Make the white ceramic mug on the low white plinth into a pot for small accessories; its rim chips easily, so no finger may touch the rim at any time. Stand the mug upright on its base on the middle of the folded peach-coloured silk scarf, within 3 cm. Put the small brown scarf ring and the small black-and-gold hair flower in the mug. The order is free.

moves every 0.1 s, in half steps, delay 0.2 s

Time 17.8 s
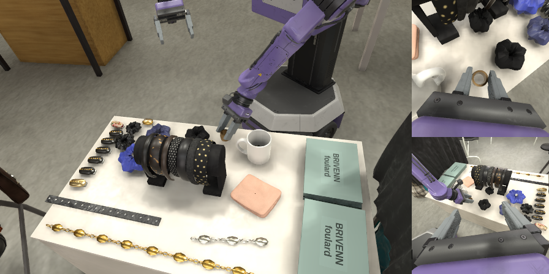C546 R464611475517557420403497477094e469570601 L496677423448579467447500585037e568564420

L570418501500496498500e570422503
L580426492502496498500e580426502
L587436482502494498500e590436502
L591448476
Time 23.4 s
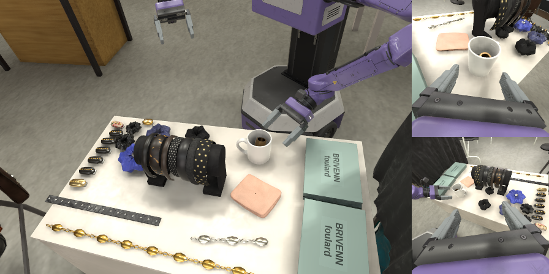C546 R464611475517557420403497477094e469570601 L538674412425551457450500587093e626583407

L500502500
hold
hold
hold
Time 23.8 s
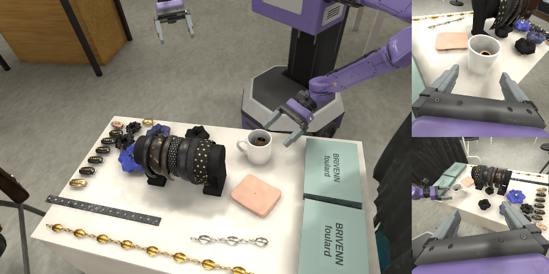C546 R464611475517557420403497477094e469570601 L538675412425550457451500587093e626584407

L494502496
L487504493
L475510486
L464514478
L456516475
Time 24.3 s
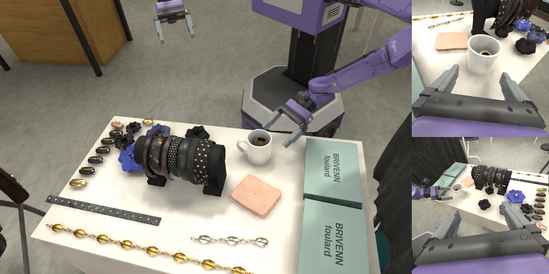C546 R464611475517557420403497477094e469570601 L537675412425550457451500587093e625584407

L454516475
L456514477
L460510479
L463508481
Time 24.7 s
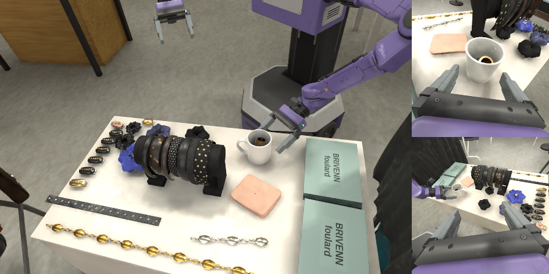C546 R464611475517557420403497477094e469570601 L531678408425550457451500587093e616584405

L467508482
L475506486
L483504489
L492502495
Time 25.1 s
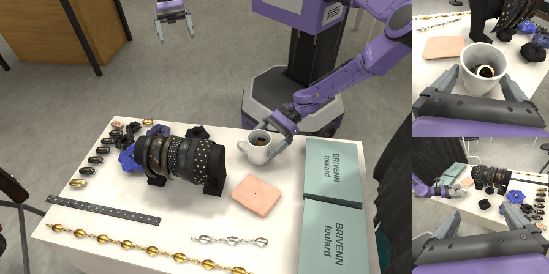C546 R464611475517557420403497477094e469570601 L523680404425550457451500587093e607584405

hold
hold
L500500500
hold
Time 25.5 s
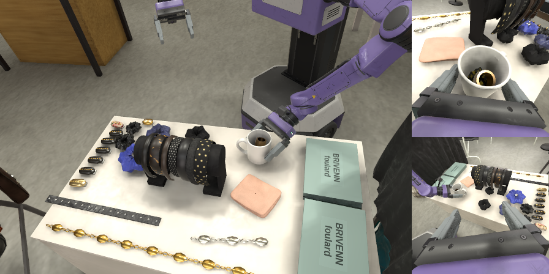C546 R464611475517557420403497477094e469570601 L522680403425550457450500587093e606584405

hold
L500500500500500500460
L500500500500500500460
L500500500500500500460
L500500500500500500490
L500496500500500500490
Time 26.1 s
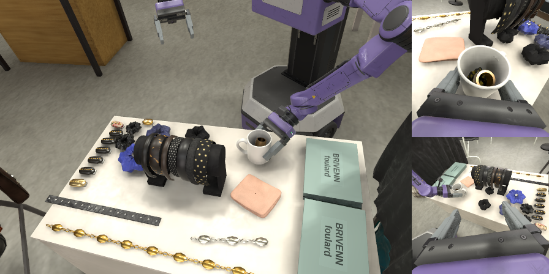C546 R464611475517557420403497477094e469570601 L522680403425550457450500587079e606584405

L500492500500500500490
L500482498
L498468494500498500500
L497458488500494500500
L494456478502490500500
L496460468502482498500
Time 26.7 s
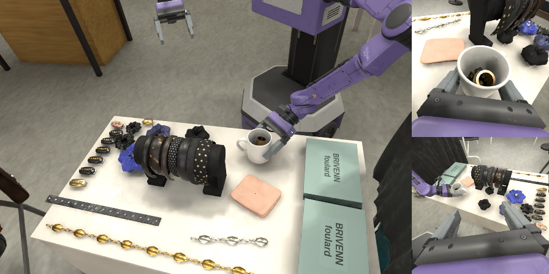C546 R464611475517557420403497477094e469570601 L522678402425550457450500587079e608583405

L493472454502474498500
L492482444502466498500
L492492436502460498500
L491496432502456498500
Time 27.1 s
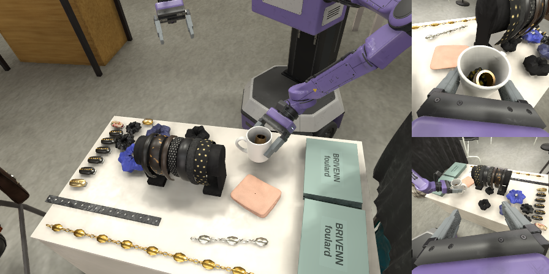C546 R464611475517557420403497477094e469570601 L521672396431552449441500581079e608578405

L491498432500456498500
L491496432500456500500
L491496432498456500500
L493496432498456502500
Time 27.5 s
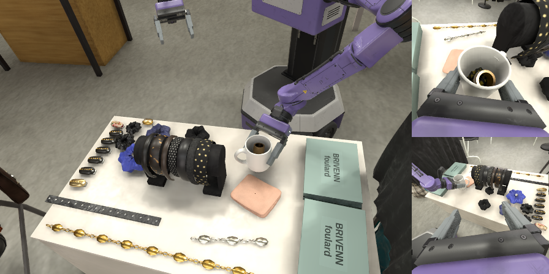C546 R464611475517557420403497477094e469570601 L519671385446553435423500563079e599577406

L491496434496458502500
L492498438496460502500
L492502444496466502500
L493504452496474502500
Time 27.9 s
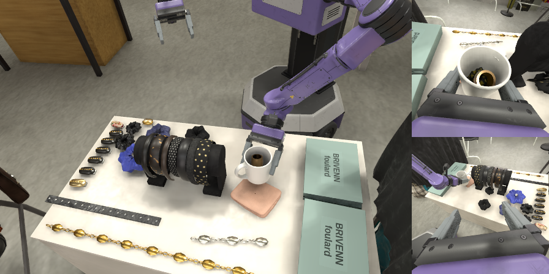C546 R464611475517557420403497477094e469570601 L518671373465552422409500542079e590579407

L495508460496482502500
L496508472498488500500
L497506482
L497504492
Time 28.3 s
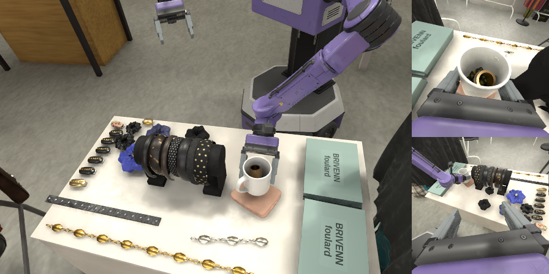C546 R464611475517557420403497477094e469570601 L517672366476551417404500528079e586581408

L500500496
hold
hold
L500500500
